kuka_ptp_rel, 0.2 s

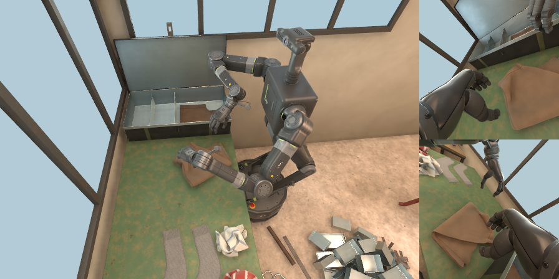R joints 90 28 -95 136 39 -75 81, 342 29 1003, 14 11 -98, 80 57 18, 53, tips 15 13 125, 21 81 125, 4 80 125, -12 81 122, -27 83 110. L joints 42 35 -15 93 74 -86 -34, 518 219 992, 8 -15 -98, -50 85 -17, 63, tips 15 -8 124, 21 -86 126, 4 -86 125, -13 -86 122, -27 -88 109. Torso joints 323. Base. Camera 489 870 1933, -7 -64 -77, -99 11 0

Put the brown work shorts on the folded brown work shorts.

R: PTP_REL {A1 -0.35, A2 -0.81, A3 -0.15, A4 -0.09, A5 -0.76, A6 -0.72, A7 0.73}
R: GRIP(51.8)
R: SET_thumb({thumb_x 0.0, thumb_y 1.3, thumb_z 0.0})
R: SET_middle({middle_x 0.4, middle_y -1.1, middle_z -0.1})
R: SET_ring({ring_x 0.2, ring_y -1.0, ring_z -0.4})
R: SET_little({little_x 0.0, little_y -1.6, little_z -0.5})
L: PTP_REL {A1 -0.47, A2 0.15, A3 0.31, A4 0.04, A5 0.39, A6 0.16, A7 -0.54}
L: GRIP(59.9)
L: SET_thumb({thumb_x 0.0, thumb_y -3.0, thumb_z 0.0})
L: SET_index({index_x -0.1, index_y 2.4, index_z 0.3})
L: SET_middle({middle_x -0.2, middle_y 2.3, middle_z 0.3})
L: SET_ring({ring_x 0.0, ring_y 2.6, ring_z 0.0})
L: SET_little({little_x 0.0, little_y 3.0, little_z 0.0})
